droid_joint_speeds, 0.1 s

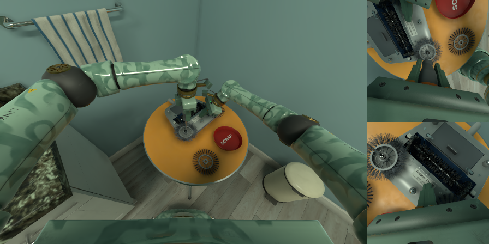R joints 70 19 -69 50 113 -78 -58, 610 -102 811, 4 52 -85, 99 13 12, 0. L joints 95 7 -94 78 119 -101 23, 504 -16 933, 0 -2 -100, -98 -18 0, 32. Torso joints 306. Base. Head 0 52. Camera 151 0 1334, 62 0 -79, 0 -100 0

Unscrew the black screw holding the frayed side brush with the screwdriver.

[0.00, 0.00, 0.00, 0.00, 0.00, 0.00, 0.00, 1.00, 0.21, -0.03, -0.30, 0.02, 0.10, 0.27, 1.83, 1.00, 0.000, 0.000, 0.000, 0.00, 0.00, 0.00]
